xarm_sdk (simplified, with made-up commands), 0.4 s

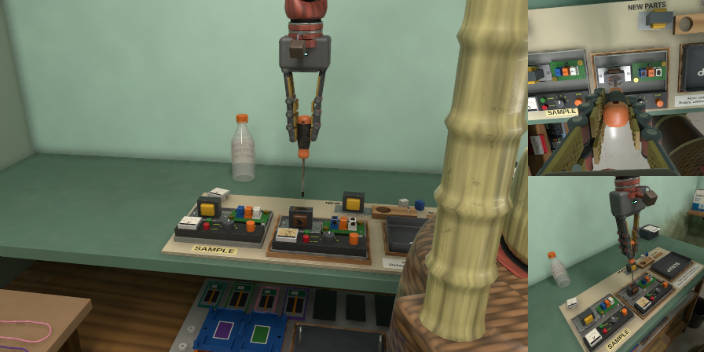R 568 133 1120, 0 -1 -100, -41 -91 1, 25. Base. Camera -277 392 1375, 91 -19 -37, -21 -98 -1
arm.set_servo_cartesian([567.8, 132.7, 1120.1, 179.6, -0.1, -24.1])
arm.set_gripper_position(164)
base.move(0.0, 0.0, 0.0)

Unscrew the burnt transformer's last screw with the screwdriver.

arm.set_servo_cartesian([562.7, 120.5, 1124.9, 179.9, -0.1, -74.3])
arm.set_gripper_position(105)
base.move(0.1, 0.0, 0.0)
